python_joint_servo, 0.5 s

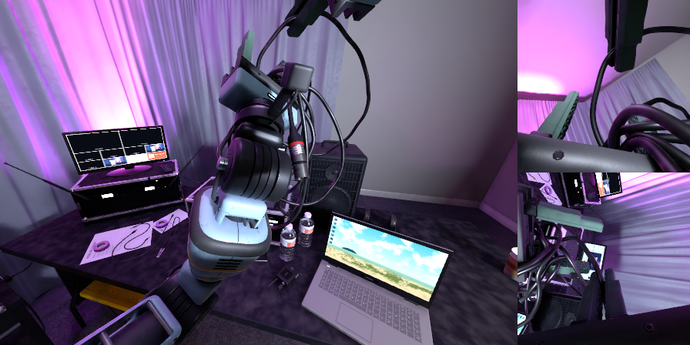R joints 134 10 -53 77 -105 81 -61, 480 54 798, 68 60 -42, 27 32 91, 5. L joints 73 -4 -30 118 -45 -55 -15, 488 101 759, 70 10 70, 59 -63 -50, 62. Torso joints 490. Head 14 23. Camera 139 23 700, 89 23 -39, 25 -97 0
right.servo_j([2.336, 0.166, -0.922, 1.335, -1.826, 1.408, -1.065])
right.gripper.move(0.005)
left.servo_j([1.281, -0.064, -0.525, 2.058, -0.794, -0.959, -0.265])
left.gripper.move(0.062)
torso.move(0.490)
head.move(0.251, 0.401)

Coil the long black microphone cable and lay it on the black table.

right.servo_j([2.320, 0.197, -0.985, 1.506, -1.940, 1.456, -0.917])
right.gripper.move(0.001)
left.servo_j([1.293, -0.069, -0.523, 2.057, -0.790, -0.965, -0.271])
torso.move(0.489)
head.move(0.254, 0.401)
